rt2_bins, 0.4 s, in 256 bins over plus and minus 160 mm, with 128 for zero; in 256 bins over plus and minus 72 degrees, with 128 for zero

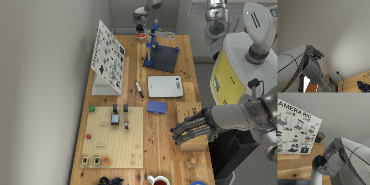R 368 -696 252, -5 1 -100, 71 -70 -4, 21, tips 14 25 134, 16 77 136, 7 47 80, -11 43 71. L 383 287 659, 49 3 -87, -87 -1 -49, 104, tips 9 10 133, 25 -112 135, 6 -113 135, -11 -113 131. Base. Camera 571 540 1229, -9 -58 -81, -99 16 0

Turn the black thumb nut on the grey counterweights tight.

0 129 127 128 128 128 129 205 128 128 128 128 128 128 128 128 128 128 128 128 128 128 128 128 128 128 0 128 128 128 128 128 128 128 128 128 128 128 128 128 128 128
